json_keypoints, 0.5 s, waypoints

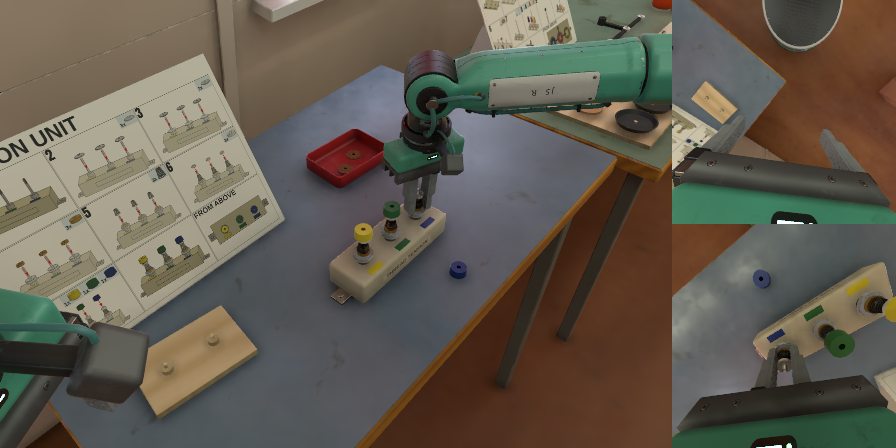R 370 -610 73, 1 -1 -100, 78 63 0, 19. L 537 -40 306, 0 0 -100, 0 100 0, 110. Base. Camera 326 34 636, 20 -70 -69, -97 -24 -3
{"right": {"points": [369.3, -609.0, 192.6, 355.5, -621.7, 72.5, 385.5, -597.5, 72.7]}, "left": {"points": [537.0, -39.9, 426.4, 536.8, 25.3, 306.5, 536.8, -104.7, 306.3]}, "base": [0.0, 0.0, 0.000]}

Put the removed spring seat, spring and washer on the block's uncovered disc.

{"right": {"points": [369.8, -608.9, 192.3, 347.7, -628.7, 72.2, 394.7, -590.6, 72.5]}, "left": {"points": [537.0, -40.2, 426.5, 536.8, 25.1, 306.6, 536.8, -104.9, 306.3]}}
